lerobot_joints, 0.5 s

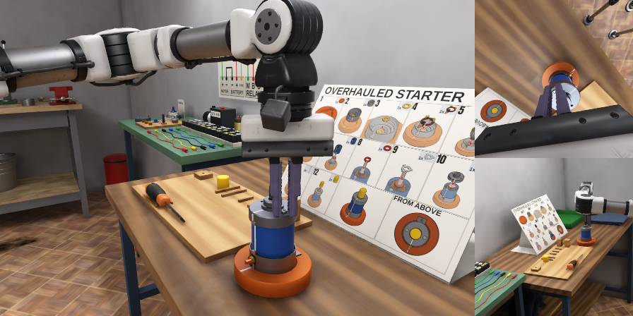R joints -8 97 87 104 82 91 46, 595 -351 123, 0 -1 -100, -62 79 -1, 9. Torso joints 606. Camera 241 -568 298, 74 63 -25, 64 -77 -2
{"j1.pos": -7.7, "j2.pos": 97.3, "j3.pos": 86.9, "j4.pos": 103.6, "j5.pos": 82.4, "j6.pos": 90.8, "j7.pos": 45.6, "grip.pos": 9, "t1.pos": 606.3}

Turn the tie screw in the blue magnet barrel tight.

{"j1.pos": -7.4, "j2.pos": 99.2, "j3.pos": 88.6, "j4.pos": 102.6, "j5.pos": 80.7, "j6.pos": 88.9, "j7.pos": 8.8, "grip.pos": 11, "t1.pos": 606.3}
